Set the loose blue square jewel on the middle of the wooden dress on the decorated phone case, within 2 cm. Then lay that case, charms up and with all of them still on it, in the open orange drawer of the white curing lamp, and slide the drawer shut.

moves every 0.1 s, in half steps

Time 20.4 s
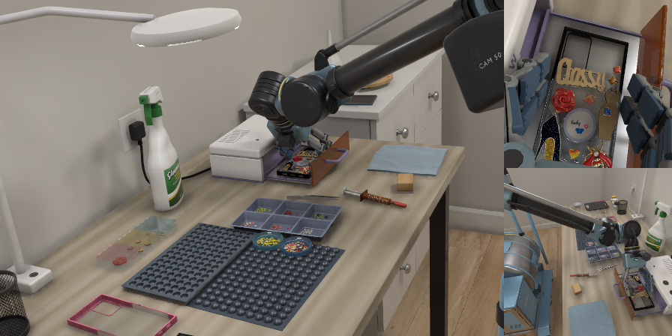C522 R518646620531577556587500452086

hold
hold
R501492498
R501480498
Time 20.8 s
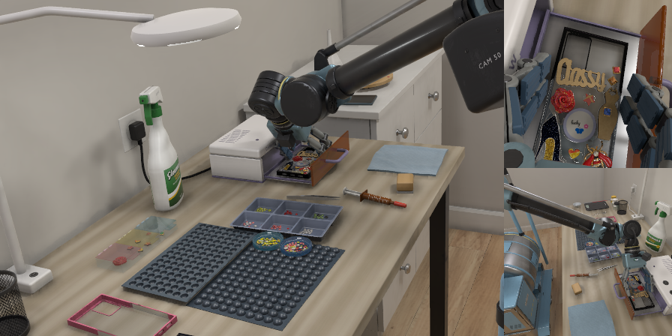C522 R518645620531577556587500451085

R500462497
R500444497
R503430495498496499495
R510424493498492499496
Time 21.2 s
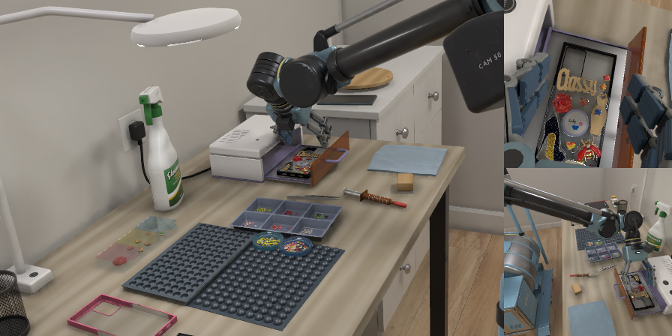C522 R518634620531577556588500453082

R525436486500484500479
R542462476502472501500
R555484468502462501468
R557494464500460500500
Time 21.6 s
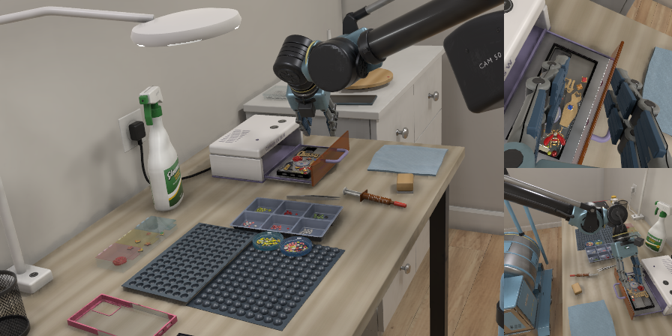C522 R527627615518577562596500472049

R557496464500460500484
R557496464500460500500
R557500464500460500479
R552506468500460500500
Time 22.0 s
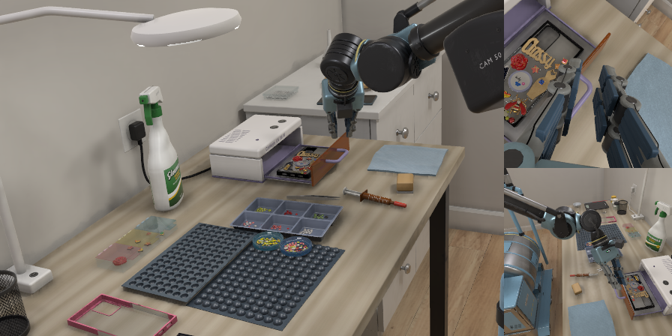C522 R539627609500577564600500500017

R543524474500462500486
R527548482500464500500
R513558489500470500493
R505552496500478500500
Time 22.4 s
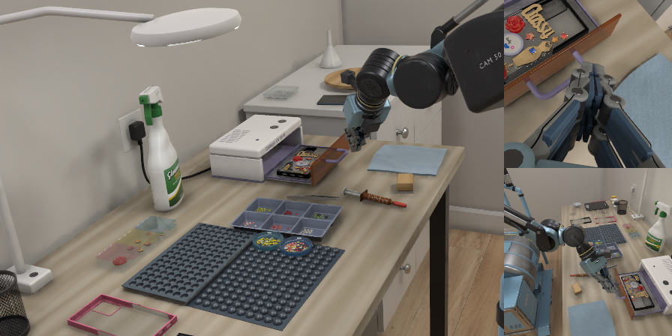C522 R544637606484576563597500524000

R501532496498488499500
R500514497
R500502497
R498500499500500500500
hold
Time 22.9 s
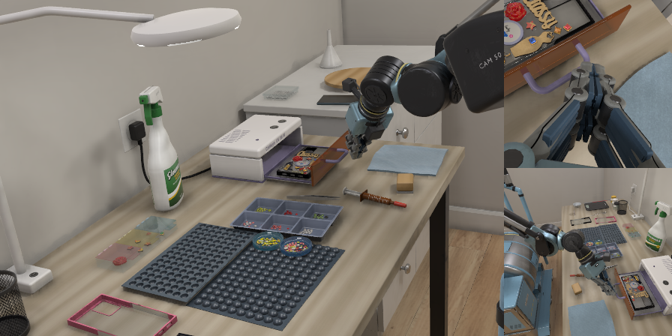C522 R544640606482577562596500527000

hold
R489498505
R477498511
R470500515
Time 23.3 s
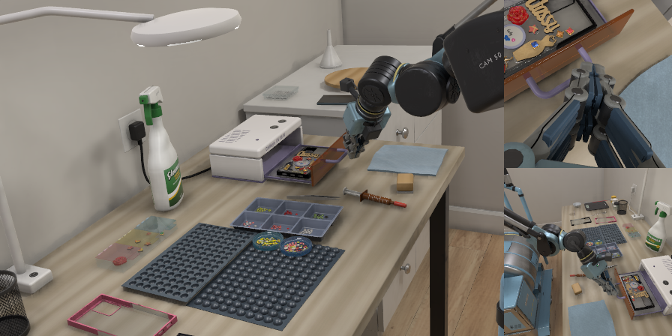C522 R542640607482577562596500527000

R467500516
R459498520
R450498526
R442498530
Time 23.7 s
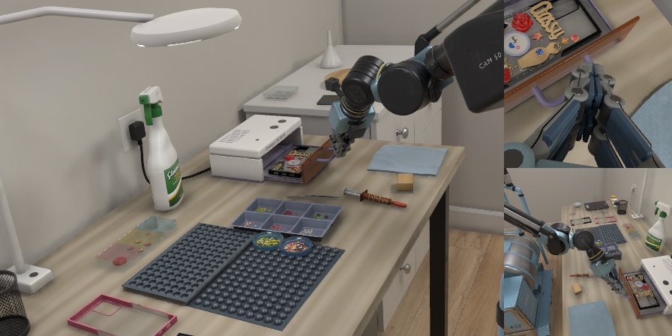C522 R534640611482577562596500527000

R437500534
R434500534
R438500532
R449500527
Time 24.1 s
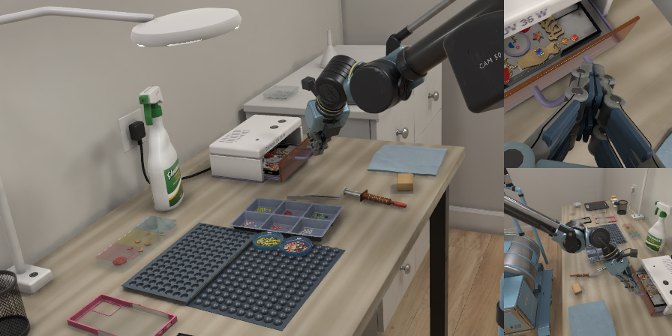C522 R522640618483577562596500527000

R461500521
R471498514
R477498511
R483498507
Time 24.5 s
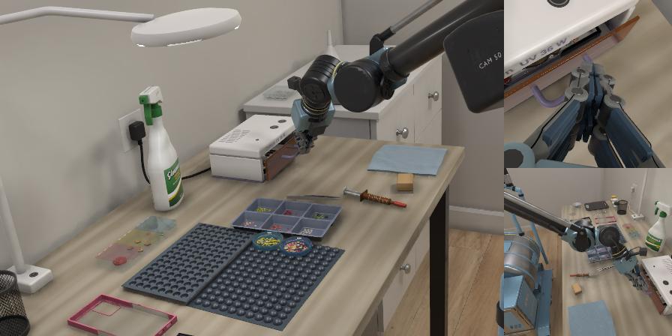C522 R515640622482577562596500527000

R485500507
hold
R494498501
hold
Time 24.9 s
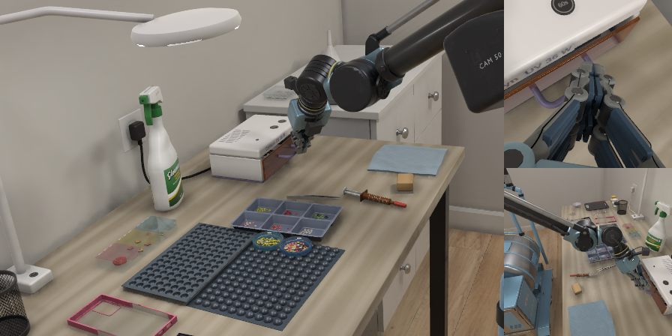C522 R513640623482577562596500527000

R496500499
R500500497
R511494491
R524486483500500500517
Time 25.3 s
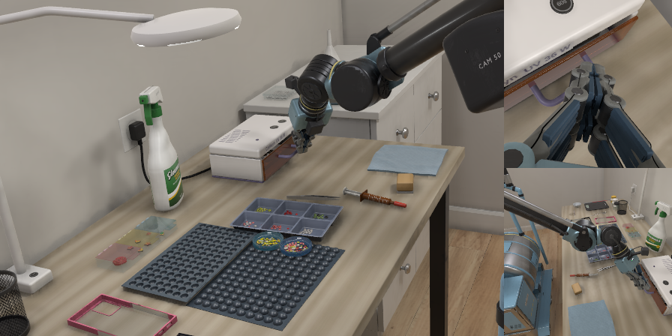C522 R514639622482577562596500527000

R543468474
R551454470500500500540
R551446470500500500527
R544446472500500500525
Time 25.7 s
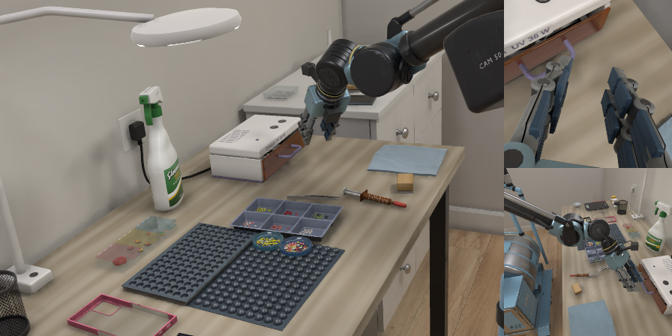C522 R525630617482577562596500528045

R539448476
R532454479501500498517
R523466485
R515476489
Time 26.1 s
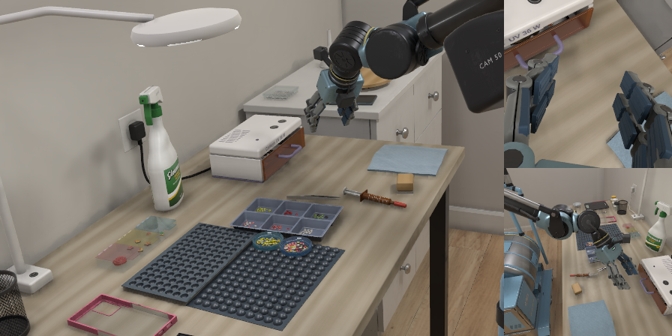C522 R531622613482577562596500528070

R506488495
hold
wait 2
R500498497
hold
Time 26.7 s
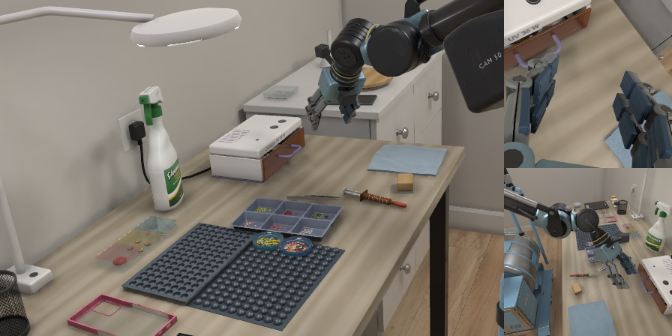C522 R532621613483577562596500528070

hold
hold
hold
hold
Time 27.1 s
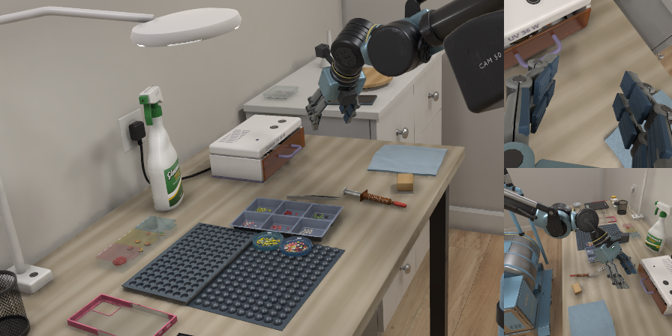C522 R532621613483577562596500528070

hold
hold
hold
hold
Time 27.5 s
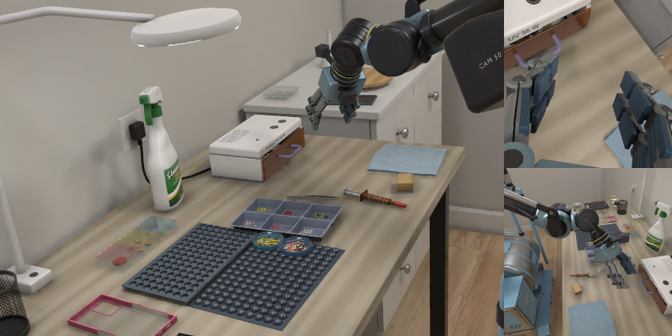C522 R532621613483577562596500528070

done
